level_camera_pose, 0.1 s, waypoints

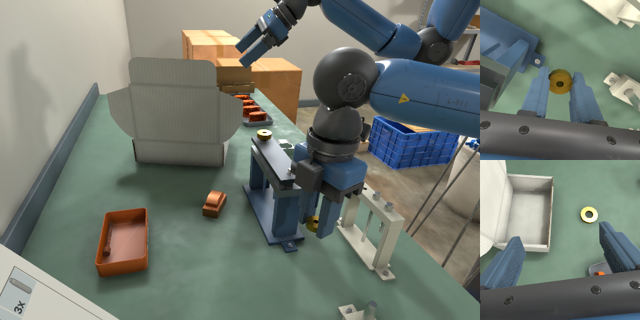R 14 147 839, -72 69 4, -11 -17 98, 94. L 130 315 372, 0 100 0, 55 0 -83, 28. Base. Camera 399, 2 49 87, 100 -3 0
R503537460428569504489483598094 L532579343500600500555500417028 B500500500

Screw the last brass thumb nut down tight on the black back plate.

R504537460429570504489483598094 L531569346500600499598500482022 B501500500
